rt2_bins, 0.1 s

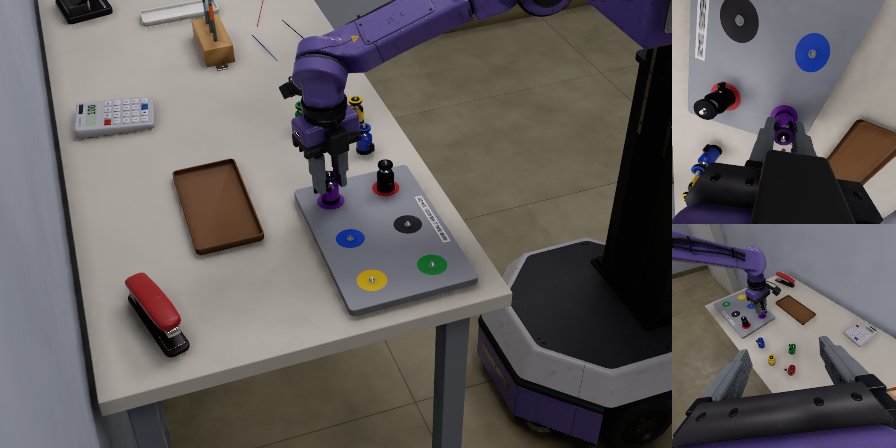R 509 -160 310, 58 59 -55, 79 -59 19, 94. L 676 168 56, -1 0 -100, 98 19 -1, 27. Camera 982 1301 946, -20 -74 -64, -95 30 -5

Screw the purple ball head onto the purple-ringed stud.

0 128 128 128 128 128 128 0 128 128 128 129 128 86 255
